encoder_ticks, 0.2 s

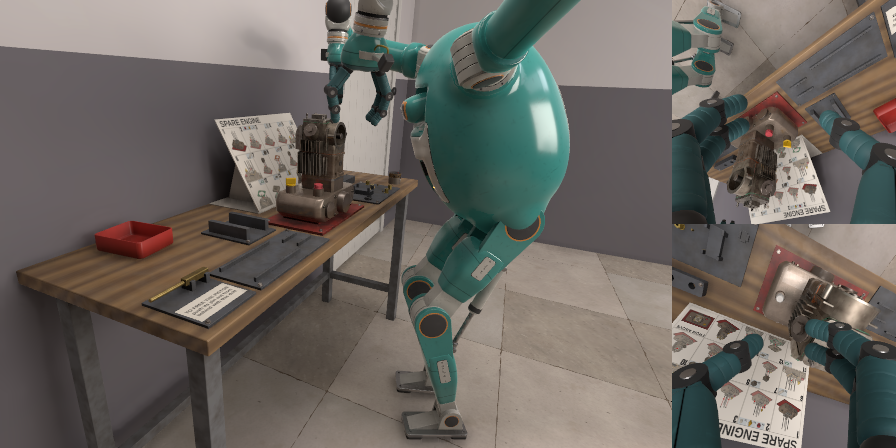R joints 109 61 -57 123 108 -101 -4, 375 -109 1018, -1 1 -100, -5 100 1, 36, tips 0 -27 145, 12 26 147, -12 26 146. L joints 93 124 -61 136 122 -71 -121, 327 325 1003, 11 -24 -97, 91 42 0, 63, tips 0 41 145, 12 -39 147, -12 -39 147. Torso joints 420. Base. Camera 347 1138 1063, 1 -94 -33, -100 -2 4
3293,2739,1400,3442,3280,903,2008,36,0,-27,145,12,26,147,-12,26,146,3105,3464,1350,3590,3441,1235,676,63,0,41,145,12,-39,147,-12,-39,147,420,0,0,2048

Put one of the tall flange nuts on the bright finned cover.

3202,2848,1465,3556,3290,909,1735,36,0,-27,145,12,26,147,-12,26,146,3106,3464,1351,3591,3440,1234,678,63,0,41,145,12,-40,147,-12,-39,147,420,0,0,2048
